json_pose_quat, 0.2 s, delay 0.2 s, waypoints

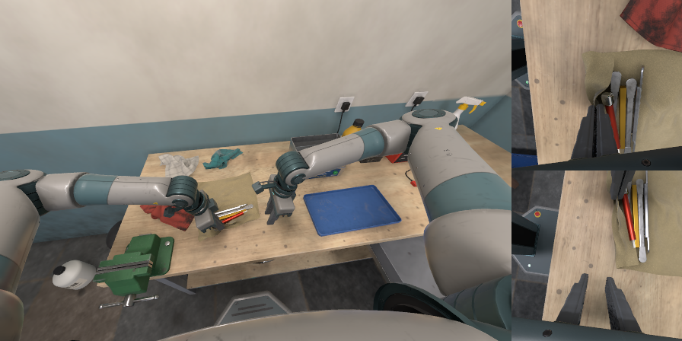R 414 -102 996, -1 17 -99, 100 1 -1, 30. L 429 86 942, 1 -24 -97, 96 27 -5, 2. Base. Head -8 48. Camera 134 -11 1577, 66 -9 -75, -14 -99 0
{"right": {"position": [0.414, -0.102, 0.996], "rotation": [0.063, -0.701, -0.707, -0.058], "gripper": 0.030}, "left": {"position": [0.429, 0.086, 0.942], "rotation": [0.079, 0.598, 0.792, -0.093], "gripper": 0.002}, "base": [0.000, 0.000, 0.000], "head": [-0.140, 0.839]}

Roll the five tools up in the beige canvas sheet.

{"left": {"position": [0.412, 0.084, 0.961], "rotation": [0.115, 0.613, 0.779, -0.063], "gripper": 0.000}}
